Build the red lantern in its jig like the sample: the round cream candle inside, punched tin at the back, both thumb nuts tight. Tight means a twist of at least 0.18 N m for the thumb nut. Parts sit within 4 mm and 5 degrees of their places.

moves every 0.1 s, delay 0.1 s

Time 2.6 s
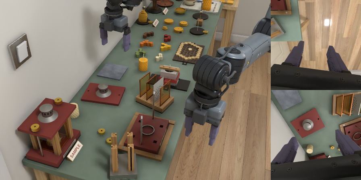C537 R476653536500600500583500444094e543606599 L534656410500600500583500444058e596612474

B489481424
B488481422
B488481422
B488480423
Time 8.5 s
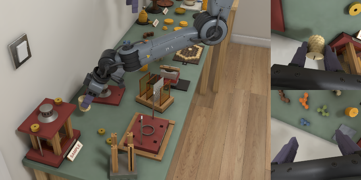C537 R493653626500600500529500404094e582606632 L451692487452588504492500400043e560615493

L554497468
L556499472
L557501475
L559503479
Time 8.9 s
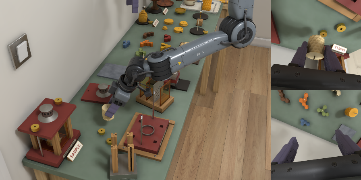C537 R494653626500600500529500404094e582606632 L479691472452588504492500400043e588616490

L559505483
L557506487e544489504
L552506491
L536509495
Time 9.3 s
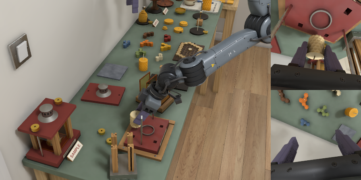C537 R494653626500600500529500404094e582606632 L504693466452588504492500400043e607611490

L519511497
L507508499
hold
hold
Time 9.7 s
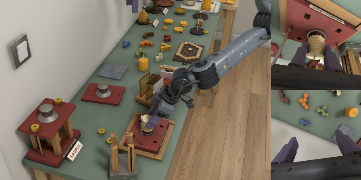C537 R494653626500600500529500404094e582606632 L510696465452588504492500400043e610610491

hold
L499501501
L500503501
L501504501
L501505501
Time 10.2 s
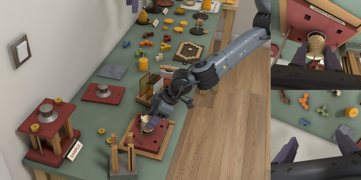C537 R494653626500600500529500404094e582606632 L510697465452588504492500400043e610610491

L500505500
L499505500
L500505500
L500505500
